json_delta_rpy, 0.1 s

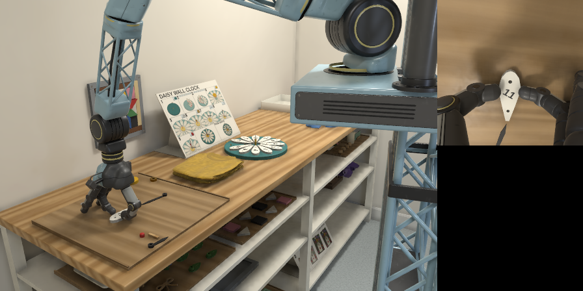R 696 168 18, 3 0 -100, 99 -15 3, 27, tips 0 -27 158, 30 113 167, 0 23 161, -30 111 168. Base. Camera 4 1023 583, 37 -87 -32, -93 -38 -3

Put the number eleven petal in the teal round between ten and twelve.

{"arm": {"position": {"x": 0.0, "y": 0.0, "z": 1.7}, "grip": 0.08, "thumb": {"thumb_x": 0.0, "thumb_y": -1.3, "thumb_z": 1.3}, "index": {"index_x": 0.0, "index_y": -1.4, "index_z": 1.4}, "middle": {"middle_x": 0.0, "middle_y": 1.0, "middle_z": 0.5}, "ring": {"ring_x": 0.0, "ring_y": -2.6, "ring_z": 1.4}}}
